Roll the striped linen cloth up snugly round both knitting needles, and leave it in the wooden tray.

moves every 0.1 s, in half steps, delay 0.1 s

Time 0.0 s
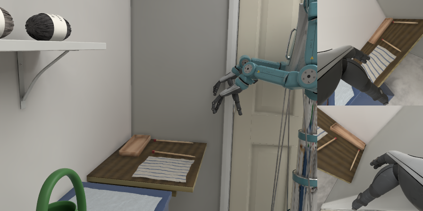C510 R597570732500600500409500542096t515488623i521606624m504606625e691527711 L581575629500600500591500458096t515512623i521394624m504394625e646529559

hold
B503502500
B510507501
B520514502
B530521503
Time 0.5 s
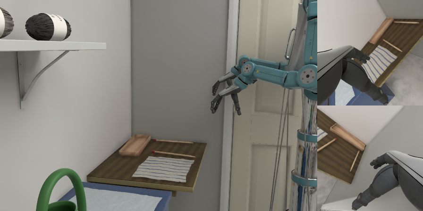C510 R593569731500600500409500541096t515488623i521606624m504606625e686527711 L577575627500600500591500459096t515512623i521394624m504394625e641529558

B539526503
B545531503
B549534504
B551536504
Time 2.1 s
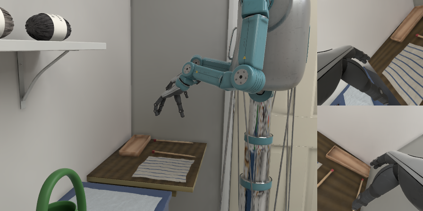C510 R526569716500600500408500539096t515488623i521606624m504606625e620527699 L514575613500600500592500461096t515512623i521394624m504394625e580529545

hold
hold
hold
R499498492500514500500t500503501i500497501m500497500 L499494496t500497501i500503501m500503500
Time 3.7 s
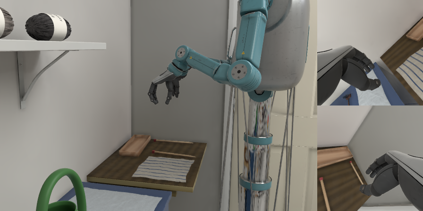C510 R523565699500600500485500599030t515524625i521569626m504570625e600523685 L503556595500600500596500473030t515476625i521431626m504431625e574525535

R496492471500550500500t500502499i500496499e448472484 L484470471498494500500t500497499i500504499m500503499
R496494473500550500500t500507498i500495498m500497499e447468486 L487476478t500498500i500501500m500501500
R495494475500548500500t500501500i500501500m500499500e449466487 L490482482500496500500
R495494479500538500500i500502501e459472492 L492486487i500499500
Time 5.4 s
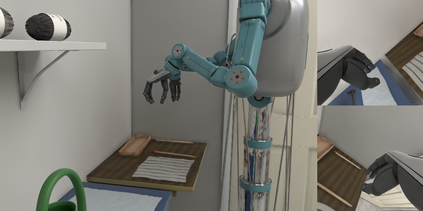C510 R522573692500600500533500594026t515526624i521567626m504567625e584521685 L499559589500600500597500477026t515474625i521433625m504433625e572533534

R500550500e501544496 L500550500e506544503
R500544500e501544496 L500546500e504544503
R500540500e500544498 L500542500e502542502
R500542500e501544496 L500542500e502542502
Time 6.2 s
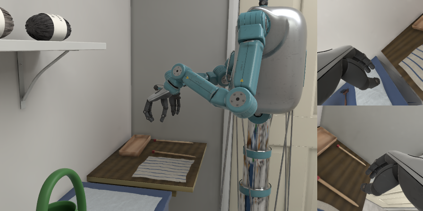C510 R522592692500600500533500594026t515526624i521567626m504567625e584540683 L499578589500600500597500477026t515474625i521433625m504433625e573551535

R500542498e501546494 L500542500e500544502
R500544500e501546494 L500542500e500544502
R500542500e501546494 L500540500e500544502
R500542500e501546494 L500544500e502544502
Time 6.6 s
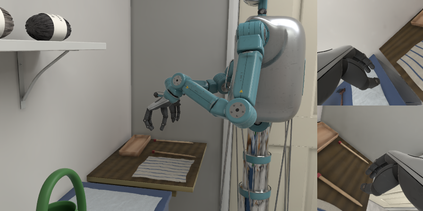C510 R522601692500600500533500594026t515526624i521567626m504567625e585550682 L499587589500600500597500477026t515474625i521433625m504433625e573560535

R500542500e501546494 L500542500e500542502
R500542500e501546492 L500542500e500542502
R500540500e501546492 L500540500e500542502
R500542500e501546494 L500540500e500542502
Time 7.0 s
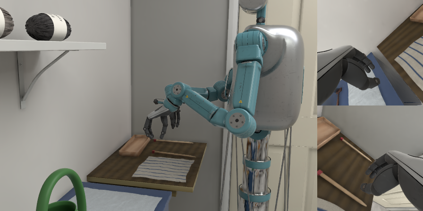C510 R522610692500600500533500594026t515526624i521567626m504567625e585560681 L499596589500600500597500477026t515474625i521433625m504433625e574569535

R500542500e501546494 L500540500e500542502
R500540500e501546494 L500542500e500542502
R500540500e501546492 L500542500e502542502
R500540500e501546492 L500540500e500542502
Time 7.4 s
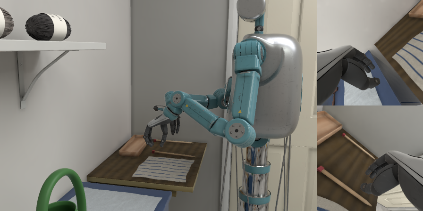C510 R522618692500600500533500594026t515526624i521567626m504567625e585570679 L499605589500600500597500477026t515474625i521433625m504433625e574578536

R500542500e501546494 L500540500e500542502
R500540500e501546494 L500540500e500542502
R500540500e501546492 L500540500e501544504
R500538500e501546492 L500536500e499544504
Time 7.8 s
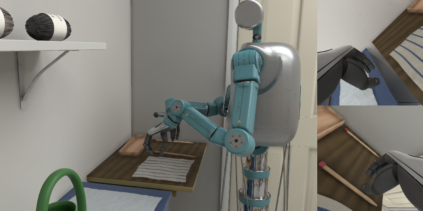C510 R522627692500600500533500594026t515526624i521567626m504567625e586580678 L499613589500600500597500477026t515474625i521433625m504433625e574587536

R500530500e499546496 L500530500e495542503
R500520500e498538498 L500522500e495534503
R500512500e500520498 L500512500e499520504
hold
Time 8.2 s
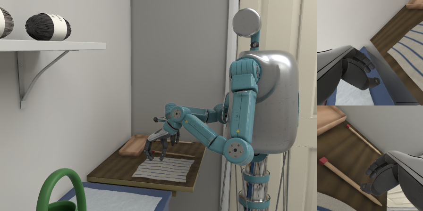C510 R522632692500600500533500594026t515526624i521567626m504567625e586588677 L499618589500600500597500477026t515474625i521433625m504433625e574595537

hold
hold
hold
hold
R500516498t500498500i500503500m500503500e499500506
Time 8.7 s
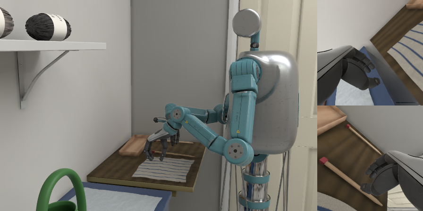C510 R522632692500600500533500594026t515526624i521567626m504567625e586588677 L499618589500600500597500477026t515474625i521433625m504433625e574594537

R500532498498500500500e496498512
R500546500t500498500e494498513
R498552500e492496511
R500546500500502500500e493496509
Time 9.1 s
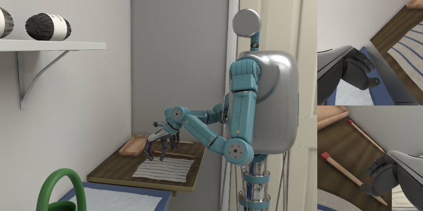C510 R522639691500600500533500594030t515524624i521570626m504570625e585587679 L499618589500600500597500477026t515474625i521433625m504433625e574594537

R500534500e493496505
R500524500e495496505
R500520500e497496506
hold
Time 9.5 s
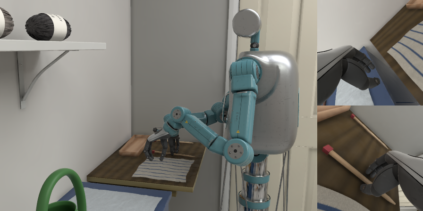C510 R522646691500600500534500594031t515524624i521570626m504570625e584586680 L499618589500600500597500477026t515474625i521433625m504433625e574595537

R500504500
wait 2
R500506500
R500510500
R500510500
hold
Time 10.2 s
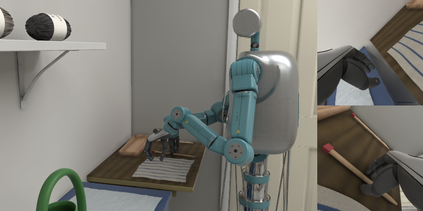C510 R522647691500600500534500594031t515524624i521570625m504570625e583586681 L499618589500600500597500477026t515474625i521433625m504433625e574594537

hold
R500506500t501499500i501500500e499500510
R500504500t501503500i501497500m500497500e498498514
Rt500505500i500495500m500495500
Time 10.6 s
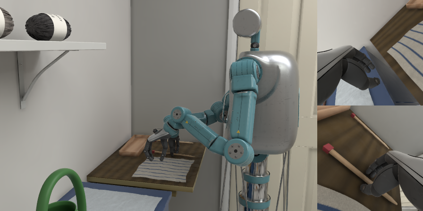C510 R522647691500600500534500594030t515524624i521570625m504569625e583586682 L499618589500600500597500477026t515474625i521433625m504433625e574595537

Rm500495500
Rt500504500i500494500m500495500
R500504498t500504500i500494500m500495500
Ri500493499m500495500
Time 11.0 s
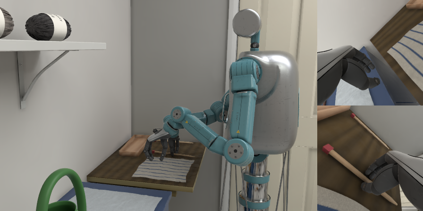C510 R522647692500600500534500594021t515529624i521566626m504564625e583586682 L499618589500600500597500477026t515474625i521433625m504433625e574595537

Rt500504500i500493499m500495500
Rt500504500i500493500m500495500
Rt500504500i500495500m500495500
Rt500499500i500495500m500499500
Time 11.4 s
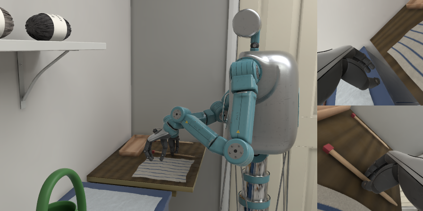C510 R522647691500600500534500594010t515533625i521558626m504558626e583586682 L499618589500600500597500477026t515474625i521433625m504433625e574595537

Ri500493500
Rt500504499i500498499m500498499
Rt501510498i500496498m500496499
Rt501512497
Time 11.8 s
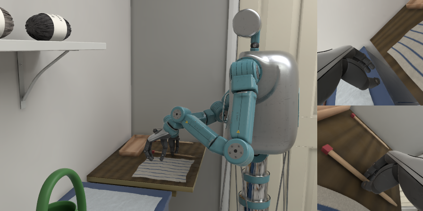C510 R522647691500600500534500594009t515533625i521557626m504557626e583586682 L499618589500600500597500477026t515474625i521433625m504433625e574595537

Ri499495498m500496499
Rt501509498m500496498
hold
hold
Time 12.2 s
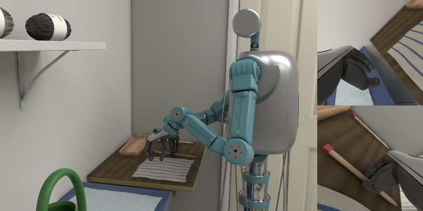C510 R522647691500600500534500594008t515534625i521557626m504557626e583586682 L499618589500600500597500477026t515474625i521433625m504433625e574595537

R500484500e500500512
R500464500e501498524
R497446495500494500500e497492532
R494442487500486500500e505500507
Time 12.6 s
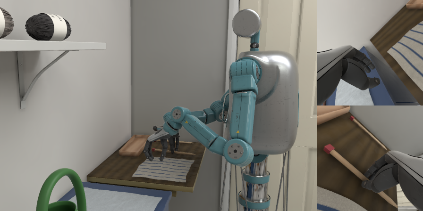C510 R521640691500600500533500595008t515534625i521557626m504557625e583585687 L499618589500600500597500477026t515474625i521433625m504433625e574595537

R488456472500472500500e507504497
R484476457500458500500e501500510
R478490452500450500500e495492523
R478498452500448498500e493492521
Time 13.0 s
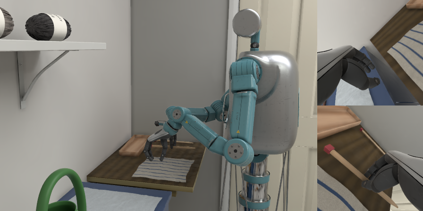C510 R518634683500600500505500600008t515534625i521557626m504557625e583585689 L499618589500600500597500477026t515474625i521433625m504433625e574594537

R479502451498448500500e496496512
R479502451498448500500
R479502451498448500500
R479500451500448500500
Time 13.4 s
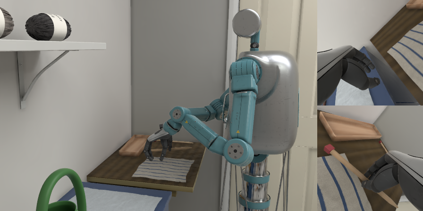C510 R514634672501600500467501594008t515534625i521557626m504557625e582584690 L499618589500600500597500477026t515474625i521433625m504433625e574595537

R479500451500448502500t500509497
R479500451498448502500
R478500452498448500500
R478500452500450500500e490488511
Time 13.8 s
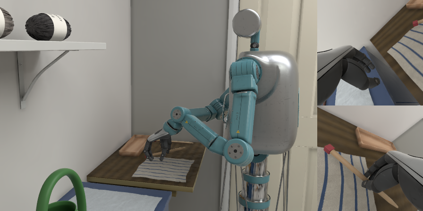C510 R510634662501600500434501575008t515534624i521557626m504557625e582584691 L499618589500600500597500477026t515474625i521433625m504433625e574595537

R479502451500450502500
R479502451498448500500
R478504452498448500500
R480510455500452502500
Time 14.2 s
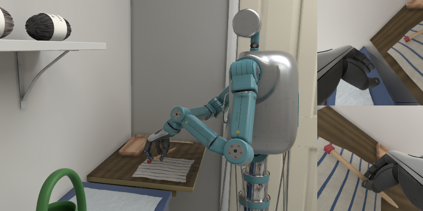C510 R505635651501600500411501545008t515534624i521557626m504557625e580581692 L499618589500600500597500477026t515474625i521433625m504433625e574595537

R485520464500462502500
R490530474498472500500
R494536485498484500500
R497538493
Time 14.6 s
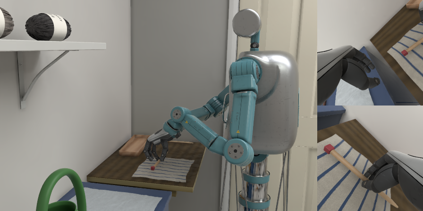C510 R503641645500600500403500525008t515534624i521557626m504557625e579581690 L499618589500600500597500477026t515474625i521433625m504433625e574595537

R500534498500498500500
R500528500t499508498
R500516500
hold
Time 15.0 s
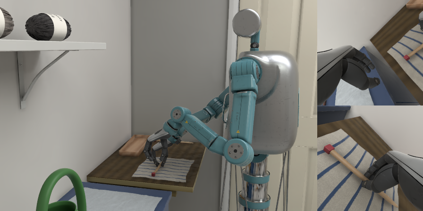C510 R503647645501600500403501524008t515533625i521557626m504557625e579582688 L499618589500600500597500477026t515474625i521433625m504433625e574595537

hold
Rt500507498i500496499m500497499
Rt500502500i500499500m500499500
Rt500499500i500501500m500501500
Rt500499500i500501500m500501500
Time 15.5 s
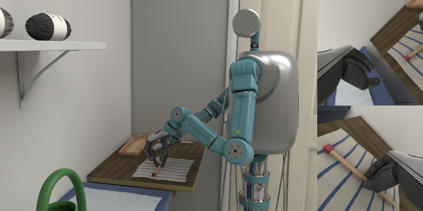C510 R503647645500600500403500524009t515533625i521557626m504557626e580582688 L499618589500600500597500477026t515474625i521433625m504433625e574595537

Rt500498500i500502500m500502500
Rt500498500i500503500m500503500
Rt500496500i500504500m500504500
Rt500499500i500504500m500504500
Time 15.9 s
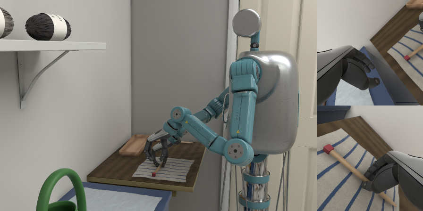C510 R503647645500600500403500524014t514530625i521560626m504560626e580582688 L499618589500600500597500477026t515474625i521433625m504433625e574595537

hold
Rt501502500
R500496500
R500480500e494492511
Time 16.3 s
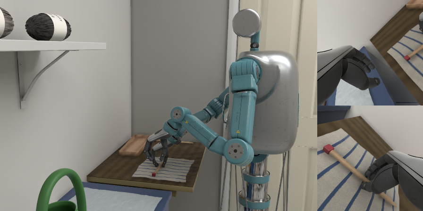C510 R503647645500600500403500524018t515530625i521563626m504563626e580582688 L499618589500600500597500477026t515474625i521433625m504433625e574595537

R500462502t500499499i500501499m500501499e491488519
R502446512500506500500t500493499i500507499m500507499
R506444527500512500500t500488500i500512500m500512500
R512462558500526500500t500484500i500516500m501515500
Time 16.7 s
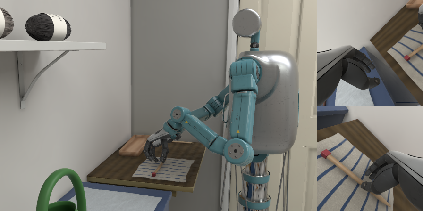C510 R503638647500600500404500526024t515527624i521567625m504567625e579580693 L499618589500600500597500477026t515474625i521433625m504433625e574594537

R520486590500540498500t500485500i500514500m501514500
R523500606500548498500e528508544
R525504609500548500500m500505500e528504542
R525504609500548500500e529504538
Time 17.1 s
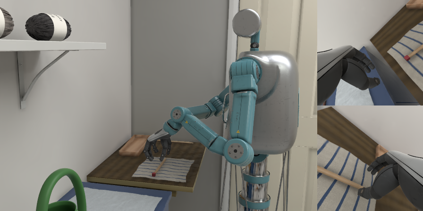C510 R507635666500600499415501553056t515511624i521582625m504582625e584582703 L499618589500600500597500477026t515474625i521433625m504433625e574595537

R525504609502550500500e527502534
R525504611502550498500
R525502611500548498500
R525504609500548500500
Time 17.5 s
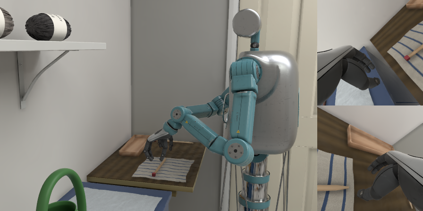C510 R512635689500600499440501580058t515510624i521583625m504583625e590582710 L499618589500600500597500477026t515474625i521433625m504433625e574594537

R525504609502550500500
R525504609502550498500e510492526
R525504609500548498500e507488525
R523502608500548500500e505488523
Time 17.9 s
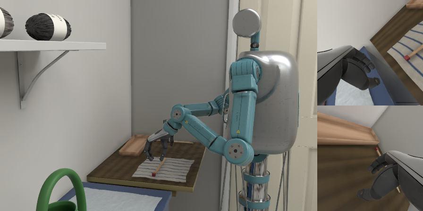C510 R517636713500600499472501596058t515510624i521583625m504583625e592581715 L499618589500600500597500477026t515474625i521433625m504433625e574595537

R525502607500548500500e499488518
R524502602502546500500e496486514
R519502592502540500500e490484511
R514502569502530500500
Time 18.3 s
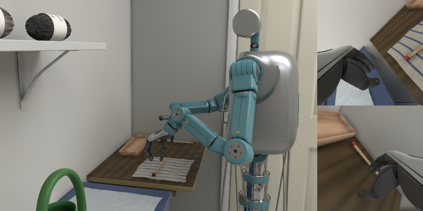C510 R521637735500600499506501600058t515510624i521583625m504583625e592578718 L499618589500600500597500477026t515474625i521433625m504433625e574594537

R510502544500520500500
R505500521500510500500
hold
hold
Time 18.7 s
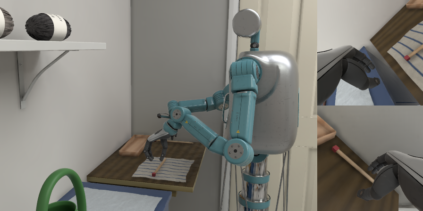C510 R523637743500600499519501598058t515510624i521583625m504584625e591576719 L499618589500600500597500477026t515474625i521433625m504433625e574594537

hold
R501510508
R502520516500502500500
R503526521
R503528519
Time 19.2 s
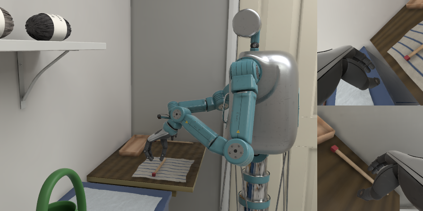C510 R523639746500600499520501598058t515510624i521583625m504584625e590576718 L499618589500600500597500477026t515474625i521433625m504433625e574595537

R502528512
R501526506
R500520502
R500516500
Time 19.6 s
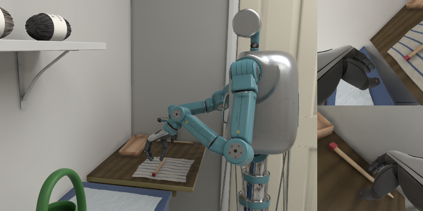C510 R524645748500600499520501598058t515510624i521583625m504584625e589577716 L499618589500600500597500477026t515474625i521433625m504433625e574595537

R500510500
hold
hold
hold
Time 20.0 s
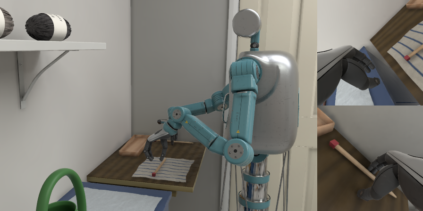C510 R524647748500600499520501598058t515510624i521583625m504584625e588577716 L499618589500600500597500477026t515474625i521433625m504433625e574595537

Rt500507500i500494500m500495500
Rt500513500i500488500m500489500
Rt500513500i500488500m500488500
Rt500511500i500488500m500488500
Rt500503500i500499500m500496500
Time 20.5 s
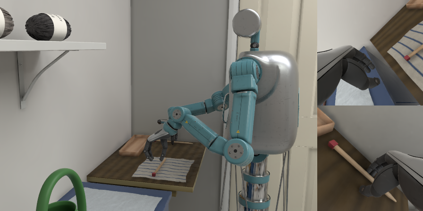C510 R524647748500600499520501598032t515523624i521570625m504571625e589577716 L499618589500600500597500477026t515474625i521433625m504433625e574595537

Rt500503499i500498499
Rt500500499i500498500m500498500
Rt500503500i500496500m500495500
hold
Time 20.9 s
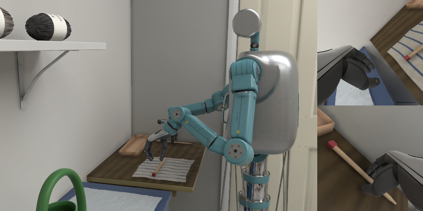C510 R524647748500600499520501598026t515526624i521567625m504567625e589577716 L499618589500600500597500477026t515474625i521433625m504433625e574595537

Ri500497500
Rt500499500i500499500
Rt500504499i500497499m500498499
Rt500499500i500501500m499500500
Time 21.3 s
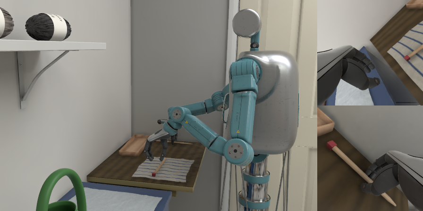C510 R524647748500600499520501598023t515527624i521565625m504565625e589577716 L499618589500600500597500477026t515474625i521433625m504433625e574595537

Rt500504500i500498500m500499500
Rt500506499i500497500m500498500
Ri500496499
Rt500499500i500501500m500501500
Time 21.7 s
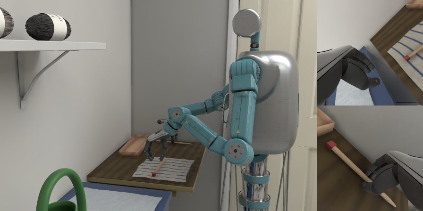C510 R524647748500600499520501598014t515533623i521562625m504562625e589577716 L499618589500600500597500477026t515474625i521433625m504433625e574595537

Rt500496501i500503501
hold
R500502500
hold
hold
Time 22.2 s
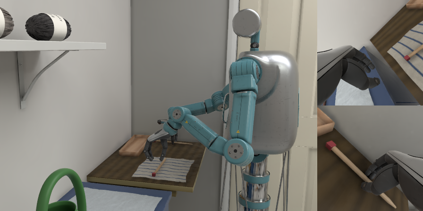C510 R524647748500600499520501598020t515529624i521564625m504564625e588577716 L499618589500600500597500477026t515474625i521433625m504433625e574594537

hold
R500502500
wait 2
Rt500505500i500495500m500496500
hold
Ri500494500m500495500
Rt500504500i500494499m500495500
Ri500493499m500495500
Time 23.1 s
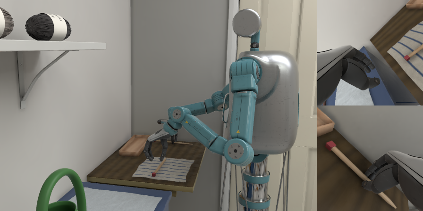C510 R524647748500600500520500598011t515534624i521560626m504560625e588577716 L499618589500600500597500477026t515474625i521433625m504433625e574594537

R500504498t500499500i500499499m500495500
Rt500503499i500497499m500500499
Rt501508498i500496499m500500499
Rt501509498i500495499
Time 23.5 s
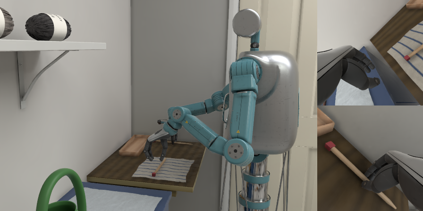C510 R524647748500600499520501598009t515533625i521558625m504557626e588577716 L499618589500600500597500477026t515474625i521433625m504433625e574594537

Ri500494498m500498499
Rt500508498m500497499
hold
hold
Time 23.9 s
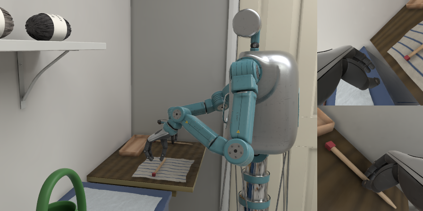C510 R524647748500600499520501598008t516535624i522558625m504557625e588577716 L499618589500600500597500477026t515474625i521433625m504433625e574594537

R500484500
R500462500
R498444498
R496442485500494500500
